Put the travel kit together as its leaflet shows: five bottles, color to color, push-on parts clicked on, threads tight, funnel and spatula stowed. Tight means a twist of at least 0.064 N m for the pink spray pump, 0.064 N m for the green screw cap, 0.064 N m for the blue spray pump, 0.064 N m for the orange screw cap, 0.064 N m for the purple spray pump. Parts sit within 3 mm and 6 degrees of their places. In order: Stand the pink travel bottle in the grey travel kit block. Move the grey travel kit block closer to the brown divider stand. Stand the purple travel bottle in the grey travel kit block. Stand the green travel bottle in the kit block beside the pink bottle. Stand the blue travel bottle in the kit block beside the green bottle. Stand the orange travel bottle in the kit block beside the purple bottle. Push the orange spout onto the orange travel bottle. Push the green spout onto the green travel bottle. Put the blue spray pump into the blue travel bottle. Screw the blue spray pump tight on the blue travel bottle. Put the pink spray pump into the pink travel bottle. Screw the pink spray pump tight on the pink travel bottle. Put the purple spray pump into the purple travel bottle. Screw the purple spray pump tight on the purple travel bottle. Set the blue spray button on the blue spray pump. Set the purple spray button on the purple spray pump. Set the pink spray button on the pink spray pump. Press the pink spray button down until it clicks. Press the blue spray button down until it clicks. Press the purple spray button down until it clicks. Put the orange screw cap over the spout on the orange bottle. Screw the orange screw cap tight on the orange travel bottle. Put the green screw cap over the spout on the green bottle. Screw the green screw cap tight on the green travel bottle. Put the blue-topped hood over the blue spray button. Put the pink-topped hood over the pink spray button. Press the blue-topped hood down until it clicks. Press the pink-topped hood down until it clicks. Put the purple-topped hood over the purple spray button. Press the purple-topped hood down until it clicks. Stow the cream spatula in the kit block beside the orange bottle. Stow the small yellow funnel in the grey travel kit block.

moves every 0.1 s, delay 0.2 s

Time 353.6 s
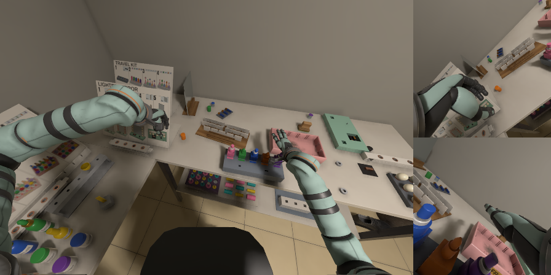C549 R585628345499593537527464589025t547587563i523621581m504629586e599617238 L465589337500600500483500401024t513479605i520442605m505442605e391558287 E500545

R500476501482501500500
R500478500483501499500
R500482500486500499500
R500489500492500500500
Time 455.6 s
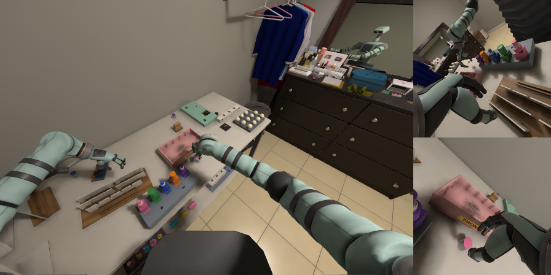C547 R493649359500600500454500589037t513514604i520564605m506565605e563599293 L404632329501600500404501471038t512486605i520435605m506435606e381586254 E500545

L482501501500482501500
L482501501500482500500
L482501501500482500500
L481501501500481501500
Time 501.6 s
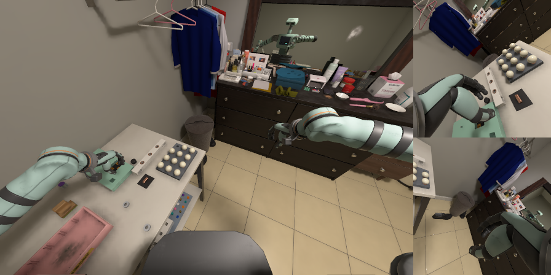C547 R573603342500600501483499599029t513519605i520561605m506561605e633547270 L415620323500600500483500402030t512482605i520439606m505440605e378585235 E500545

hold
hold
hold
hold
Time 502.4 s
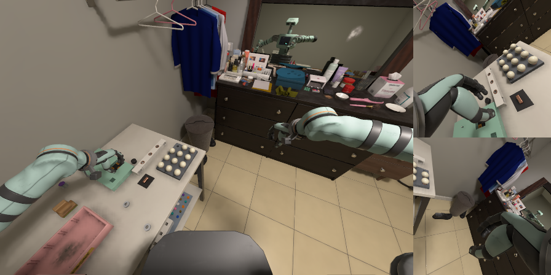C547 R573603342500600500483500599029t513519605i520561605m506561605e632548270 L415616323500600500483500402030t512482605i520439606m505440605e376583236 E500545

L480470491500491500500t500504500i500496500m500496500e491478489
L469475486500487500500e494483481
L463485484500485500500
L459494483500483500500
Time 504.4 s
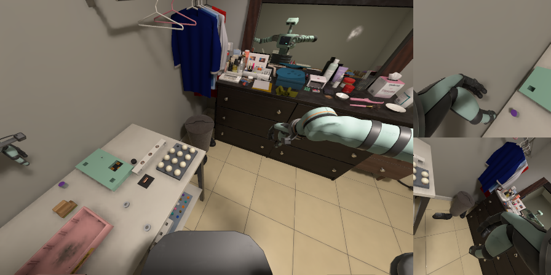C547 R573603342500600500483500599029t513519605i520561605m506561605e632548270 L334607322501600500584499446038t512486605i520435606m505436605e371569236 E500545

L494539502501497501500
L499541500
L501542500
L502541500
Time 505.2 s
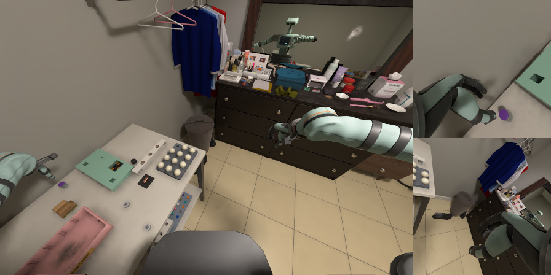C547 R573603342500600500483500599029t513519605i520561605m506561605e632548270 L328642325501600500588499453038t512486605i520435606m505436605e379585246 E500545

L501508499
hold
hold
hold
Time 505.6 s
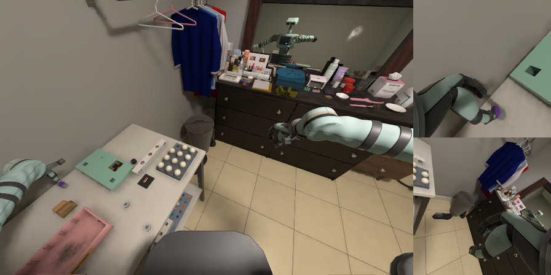C547 R573603342500600500483500599029t513519605i520561605m506561605e632548270 L328649325500600500588500453038t512486605i520435606m505436605e381589248 E500545

hold
L502504496
L503510492500500501500
L502514493
L502516496
L501515498
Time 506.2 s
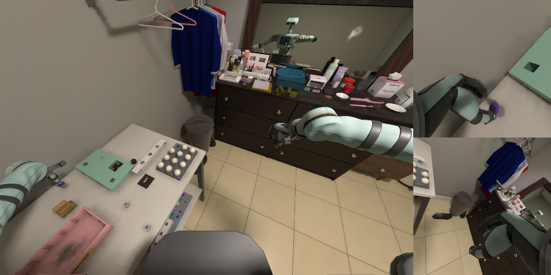C547 R573603342500600500483500599029t513519605i520561605m506561605e632548270 L329653323500600500588501453038t512486605i520435606m505436605e382590247 E500545

L501511499
L501506500
hold
hold
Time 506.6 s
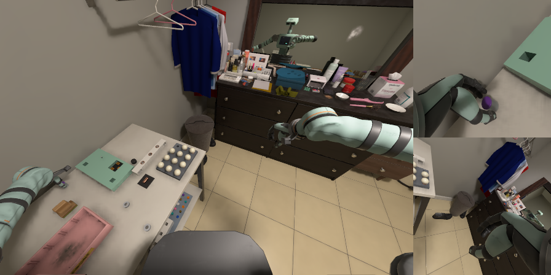C547 R573603342500600500483500599029t513519605i520561605m506561605e632548270 L329659322500600500588500453038t512486605i520435606m505436605e383592248 E500545

Lt501496500i500504500m500503500
Lt501493500i500507500m500505500
Lm500505500
Lt500495500i500507500m500505500
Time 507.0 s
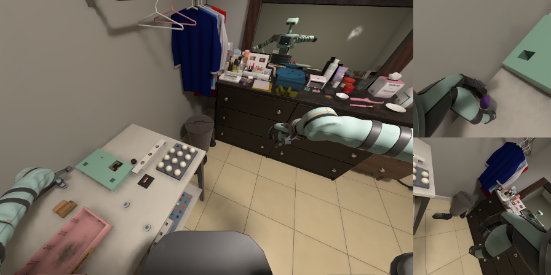C547 R573603342500600500483500599029t513519605i520561605m506561605e632548270 L329660322500600500588501453034t512484605i520437606m505437605e384593249 E500545

Lt500495500i500507500m500505500
Lt500496500i500507500m500505500
Lt500496500i500507500m500505500
Lt500498499i499503499m500501499
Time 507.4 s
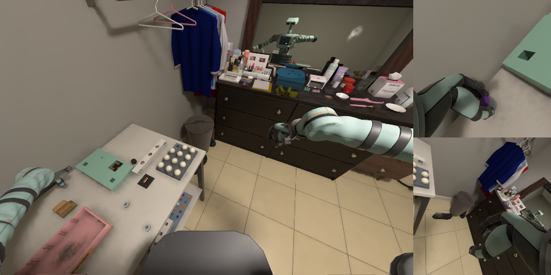C547 R573603342500600500483500599029t513519605i520561605m506561605e632548270 L329660322500600500588501453021t513478605i521445606m505443606e384593249 E500545

Lt500493498i499504498m500502498
Lt501489497i499505498m500503498
Lt501489497i499505498m500504499
Lt501491498
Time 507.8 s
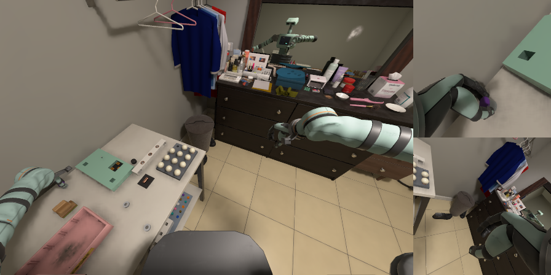C547 R573603342500600500483500599029t513519605i520561605m506561605e632548270 L329659322500600500588501453019t512478605i520448606m505445605e384593249 E500545

Lt501493498i499504499m500503499
hold
hold
L500489499t501493499
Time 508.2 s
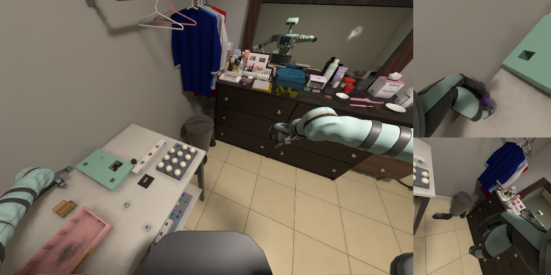C547 R573603342500600500483500599029t513519605i520561605m506561605e632548270 L329660322500600500588501453018t513477604i521448606m505445605e384593249 E500545

L501478499
L505471498499501500500
L512467499500502500500
L528473499500504500500t501492498
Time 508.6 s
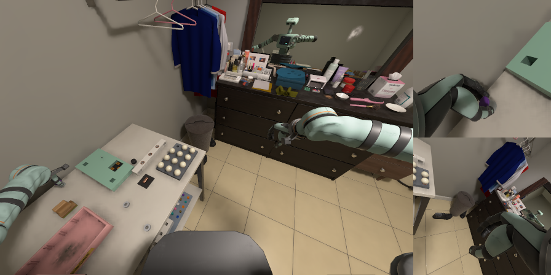C547 R573603342500600500483500599029t513519605i520561605m506561605e632548270 L329654322499600500588500453018t513477605i521448606m505445605e382591247 E500545

L542481498500506500500t501491498i499505499m500504499
L549486498500507499500t501490497i499506498
L550488498500508499500
L550488499500508499500
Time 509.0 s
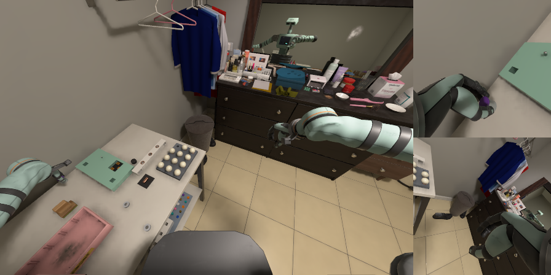C547 R573603342500600500483500599029t513519605i520561605m506561605e632548270 L346643322499600500584501446018t513477604i521448606m505445605e380589236 E500545

L550488499500507499500e500501492
L551488498500507499500
L551488498499508499500
L550487499499508499500
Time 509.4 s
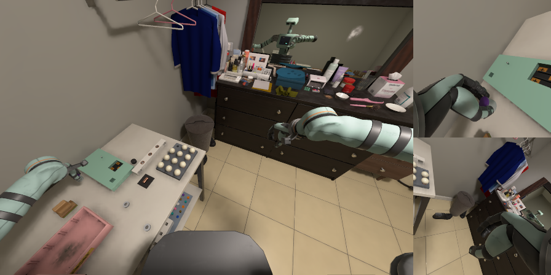C547 R573603342500600500483500599029t513519605i520561605m506561605e632548270 L365638322499600500578501438017t513477604i521448605m505444605e380590232 E500545

L550487499500508499500
L551488499500508499500
L551488499500508499500
L550488499500507499500
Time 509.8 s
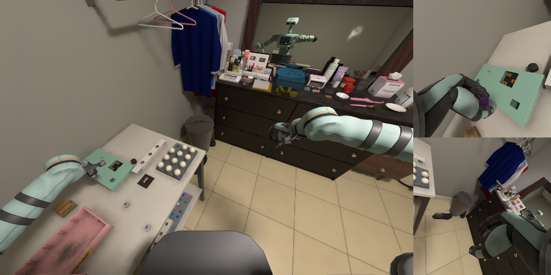C547 R573603342500600500483500599029t513519605i520561605m506561605e632548270 L387633321499600500570500429017t513477604i521448605m505444605e381592232 E500545

L549488499500507500500
L550487499500508500500
L550487498500508499500e515513522
L550488498500508499500
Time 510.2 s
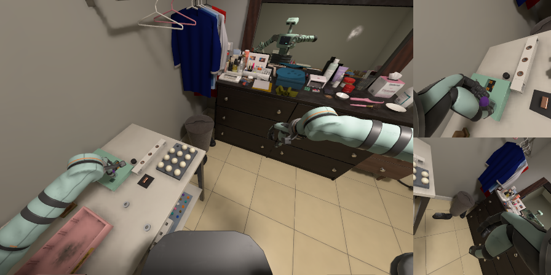C547 R573603342500600500483500599029t513519605i520561605m506561605e632548270 L409628321499600500561501421017t513477604i521448605m505444605e386598238 E500545

L548488498500507499500
L544488499499507499500
L539490499499506500500
L529492498500504500500t502492498i499504499
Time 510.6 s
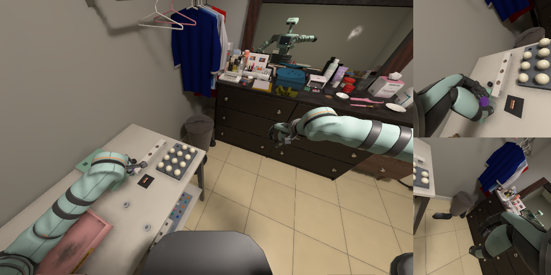C547 R573603342500600500483500599029t513519605i520561605m506561605e632548270 L431623320500600500552501415017t513477604i521448605m505444605e394605248 E500545

L519494498500503499500t502494499e512505510
L509497499500502499500e504501506
Lt501493499
L499499499i499504499m500503499
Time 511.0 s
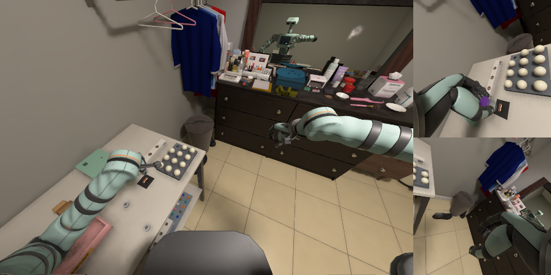C547 R573603342500600500483500599029t513519605i520561605m506561605e632548270 L442620320500600500547500412018t514477604i521448606m505445605e403611255 E500545

hold
hold
hold
L499499499
L498499499
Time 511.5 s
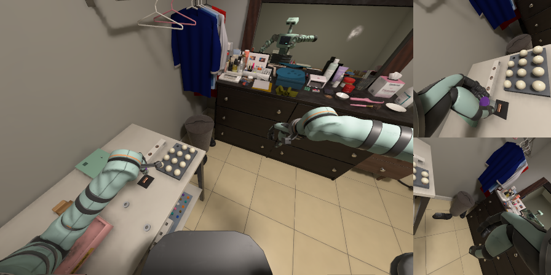C547 R573603342500600500483500599029t513519605i520561605m506561605e632548270 L443620320500600500546500411018t514477605i521448606m505445605e404611255 E500545

hold
hold
Lt499493498
hold
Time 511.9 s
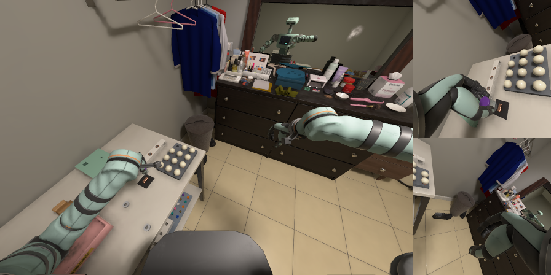C547 R573603342500600500483500599029t513519605i520561605m506561605e632548270 L442620320500600500546500411018t514477605i521448606m505445605e403610255 E500545

B500500502
B498500510
B496500521
B494501531
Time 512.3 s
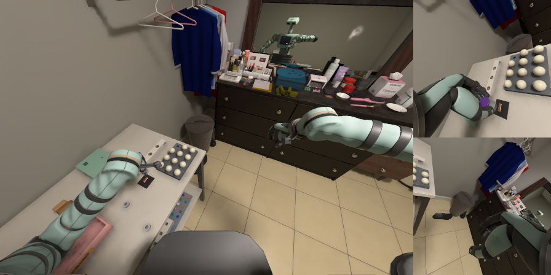C547 R573603342500600500483500599029t513519605i520561605m506561605e632548269 L442620320500600500546500411018t512477604i521448606m505445605e403610255 E500545

B492501540
B491501550
B489501558
B488501564
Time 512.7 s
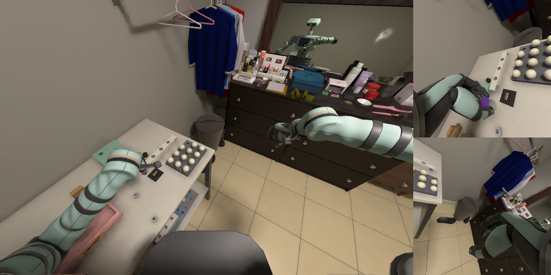C547 R573603342500600500483500599029t513519605i520561605m506561605e632547270 L442620320500600500546500411018t512477604i521448606m505445605e403610255 E500545

B487500570
B486500574
B485501576
B485501577
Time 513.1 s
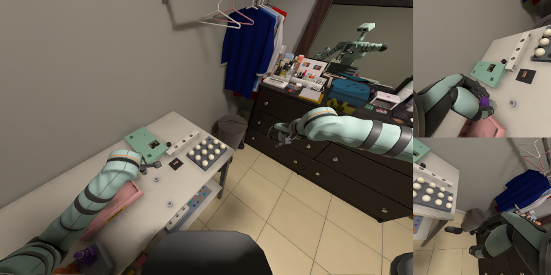C547 R573603342500600500483500599029t513519605i520561605m506561605e633547266 L442620320500600500546500411018t512477604i521448606m505445605e404610258 E500545

Lt502492498 B486501576
B486501574
B487501571
B488500566
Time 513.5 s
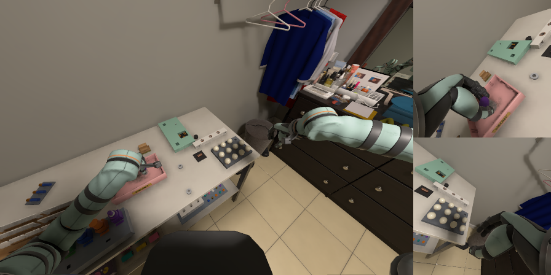C547 R573603342500600500483500599029t513519605i520561605m506561605e632548270 L442620320500600500546500411018t513477604i521448606m505445605e403610255 E500545

B489500559
B490501552
B492501543
B493501533
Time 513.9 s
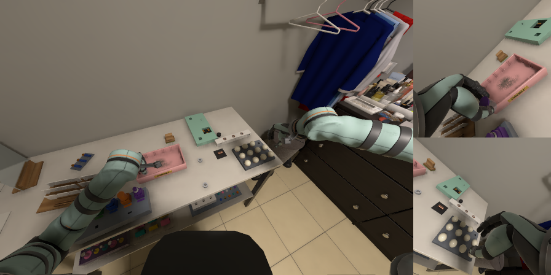C547 R573603342500600500483500599029t513519605i520561605m506561605e633548268 L442620320500600500546500411018t513477604i521448606m505445605e404610258 E500545

B495500523
L500499499 B498500513
hold
hold
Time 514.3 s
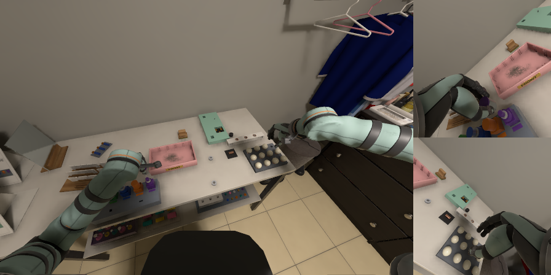C547 R573603342500600500483500599029t513519605i520561605m506561605e632548270 L442620321500600500546500411018t513477604i521448606m505445605e404610256 E500545

Lt500493499
hold
hold
L498507496
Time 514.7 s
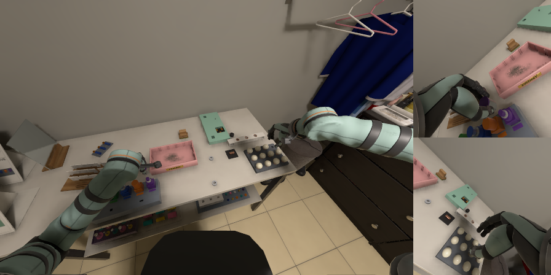C547 R573603342500600500483500599029t513519605i520561605m506561605e632548269 L442621320500600500546500411018t513477605i521448606m505445605e403610255 E500545

L498515495
L498516495501499500500
L498513496
L498507497
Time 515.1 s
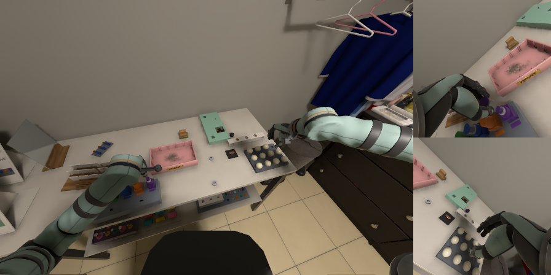C547 R573603342500600500483500599029t513519605i520561605m506561605e632548270 L442626319500600501547501412018t513477605i521448606m505445605e401610252 E500545

hold
hold
hold
hold
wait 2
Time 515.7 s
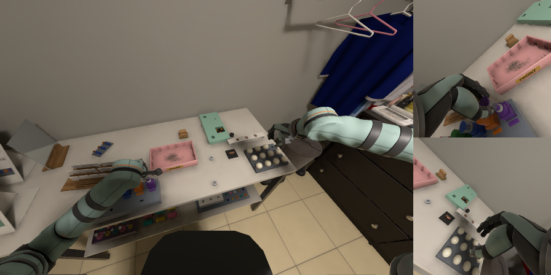C547 R573603342500600500483500599029t513519605i520561605m506561605e632548270 L441628318500600501547501412018t513477605i521448606m505445605e399609250 E500545

L499502501499500500500
L499506502
L499507501
L500507500
L500507499
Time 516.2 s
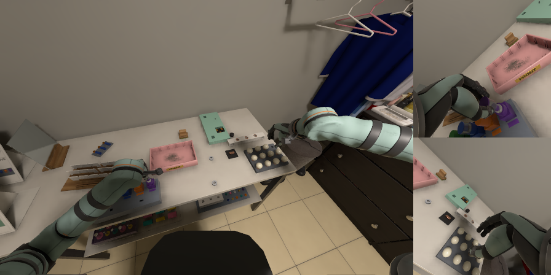C547 R573603342500600500483500599029t513519605i520561605m506561605e632548270 L441630319500600500547500412018t513477605i521448606m505445605e399609250 E500545

L499508499
L499507499
L500505499
L500504499
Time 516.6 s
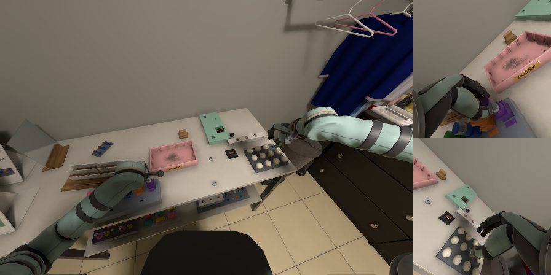C547 R573603342500600500483500599029t513519605i520561605m506561605e632548270 L441634319500600500547500412018t513477605i521448606m505445605e398609249 E500545

L500504499e497497501
hold
hold
Lt500494498i499503499m500502499
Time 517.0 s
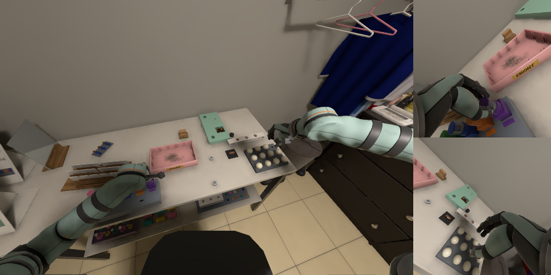C547 R573603342500600500483500599029t513519605i520561605m506561605e632548270 L441636319500600500547500412018t513477605i521448606m505445605e398608249 E500545

Lt500498500i500501500m500501500
Lt500501500i500499500m500499500
Lt500501500i500499500m500499500
Lt500502500i500498500m500498500
Lt500502500i500497500m500497500
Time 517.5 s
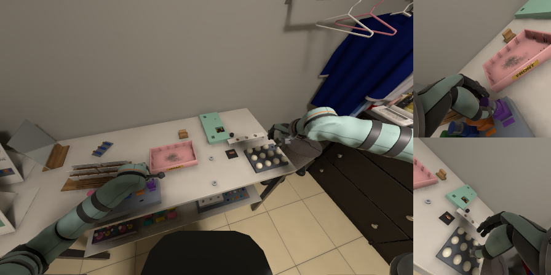C547 R573603342500600500483500599029t513519605i520561605m506561605e632548270 L441636319500600500547500412021t513479605i521447606m505444605e398608249 E500545

Lt500505500i500493500m500494500
Lt500504500i500493500m500496500
Lt500501500m500498500
hold
L499498499
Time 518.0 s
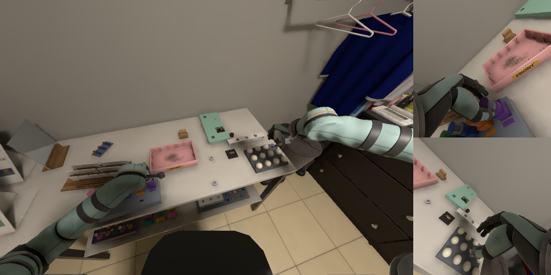C547 R573603342500600500483500599029t513519605i520561605m506561605e632548270 L441636319500600500547500412030t512483605i521441606m505439605e398608249 E500545

L499493499
L500488499
L500486498
L499487497
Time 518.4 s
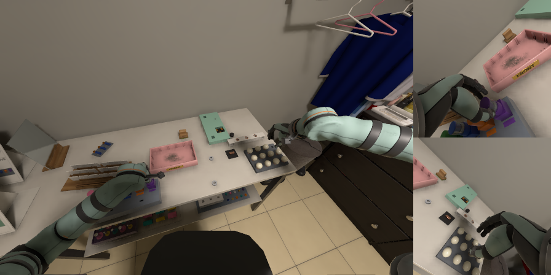C547 R573603342500600500483500599029t513519605i520561605m506561605e632548270 L441635319500600500547500412031t513482605i521439606m505439605e398608250 E500545

L499492497500500501500
hold
hold
Lt500495500i499505500m500503500
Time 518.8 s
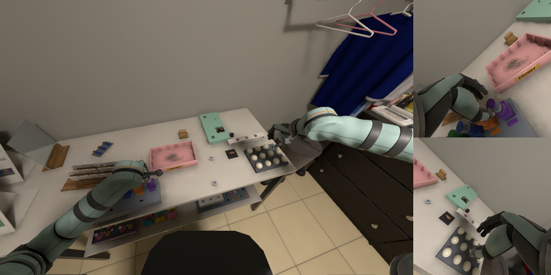C547 R573603342500600500483500599029t513519605i520561605m506561605e632548270 L441631319500600500547500412031t513482605i521439606m505439605e399609250 E500545

Lt500493500i499507500m500505500
Lt500493500i499507500m500505500
Lt500494500i500507500m500505500
Lt500494500i500507500m500505500
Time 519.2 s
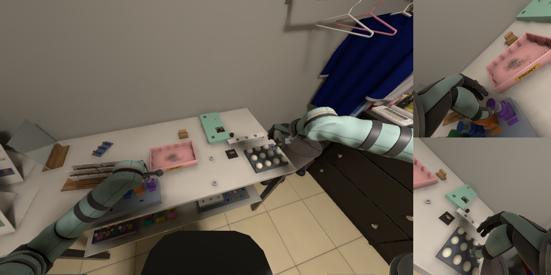C547 R573603342500600500483500599029t513519605i520561605m506561605e632548270 L441631319499600500547500412022t513477605i520444606m505442605e399609250 E500545

Lt500494500i500507500m500505500
Lt500494499i500508499m500505500
Lt500494499i500508499m500505500
Lt500495500m500505500
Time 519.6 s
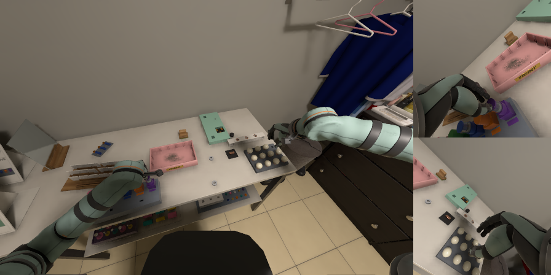C547 R573603342500600500483500599029t513519605i520561605m506561605e632548270 L441631319499600500547500412008t513471605i520452606m505448605e399609250 E500545

Lt500496500m500505500
Lt500496500m500505500
L500503499t500498500
L500506499t500495498i499503499m500502499
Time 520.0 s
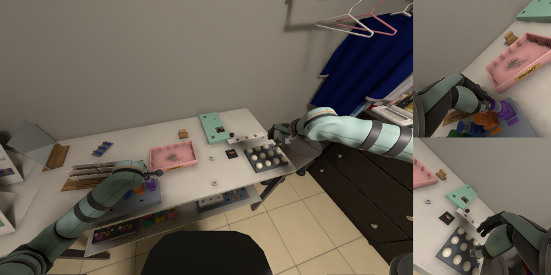C547 R573603342500600500483500599029t513519605i520561605m506561605e632548270 L441631319499600500547500412000t513466605i520458606m505454606e399609250 E500545

L499506499t501490496i498505498m500504497
L499506499m500503498
L500507499t501494498i499503499m500502499
L499510499t502489496i499506497m500503498
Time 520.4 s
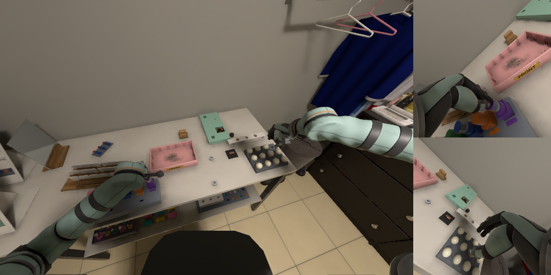C547 R573603342500600500483500599029t513519605i520561605m506561605e632548270 L441633319499600500547500412000t512463604i520458605m505457604e398609250 E500545

L499512499t502487495i498507497m500505497
L499514499
hold
L498515500m499504498
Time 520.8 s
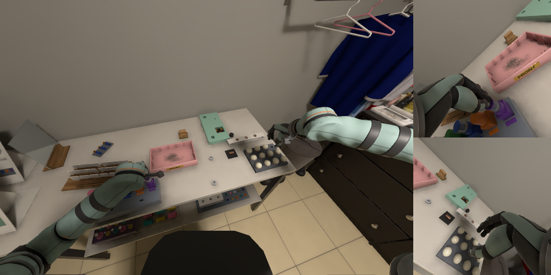C547 R573603343500600501483499599029t513519605i520561605m506561605e631548271 L440633320499600501547501412000t512463604i520458605m505457604e397608251 E500545

hold
hold
L498510499
L499505499t502489496i499506498
L499500500t502490497m500503499e501500502
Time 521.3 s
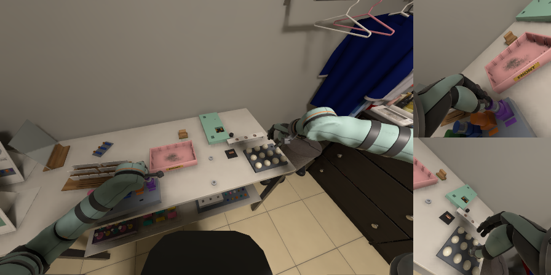C547 R572603343500600501483499599029t513519605i520561605m506561605e631548271 L440633320499600501547501412000t512463604i519458605m505457604e397608250 E500545

L500497499t502491497i499505498e500499503
L501496498t501498499i500499500m500498500
Lt501512500i501488501m501488500
Lt500520501i501482501m500482501
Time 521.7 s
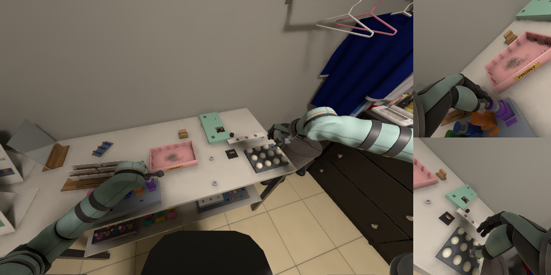C547 R573603342500600500483500599029t513519605i520561605m506561605e632548270 L441633319500600500547500412000t512462604i520458605m505457605e399608250 E500545

Lt500520501i501483500m500484501
Li499489499
Li499495499
hold
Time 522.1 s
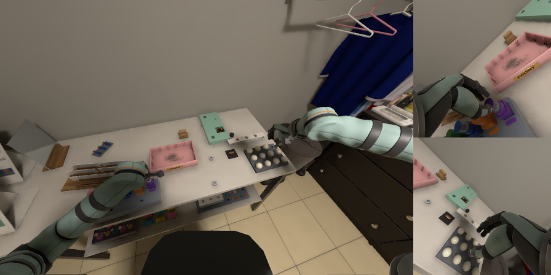C547 R573603342500600500483500599029t513519605i520561605m506561605e632548270 L441632319499600500547500412023t513477605i521443606m505441605e398609250 E500545

hold
hold
L499500499
L499503500
L499506500
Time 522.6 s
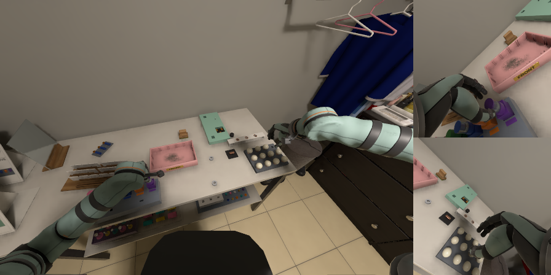C547 R573603342500600500483500599029t513519605i520561605m506561605e632548270 L441632319499600500547500412032t513483605i520438605m505438605e399609250 E500545

L499508500
L499507500
L500503500
hold
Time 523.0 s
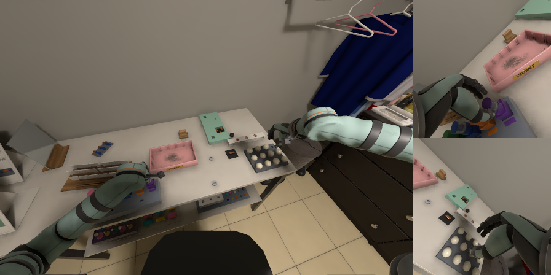C547 R573603342500600500483500599029t513519605i520561605m506561605e632548270 L441635319499600500547500412032t513483605i520438605m505438605e398608249 E500545

L500499499
Lt500495500i500503500m500503500
Lt500492500i500505500m500505500
Li500505500m500505500
